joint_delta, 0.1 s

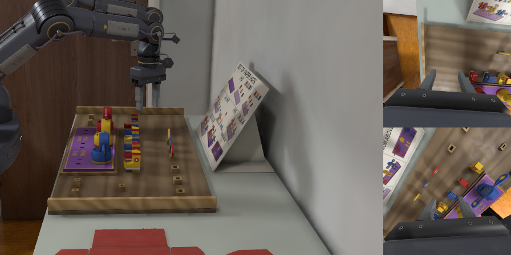R joints -13 53 18 58 -33 82 80, 583 -44 182, -1 -1 -100, -73 -68 1, 55. L joints 3 46 -8 51 -14 80 -6, 612 324 184, 0 0 -100, 0 -100 0, 55. Torso joints 513. Base. Camera 515 -1694 631, 12 95 -30, 99 -11 4

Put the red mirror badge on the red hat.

R524569518394467523275500 B500500500
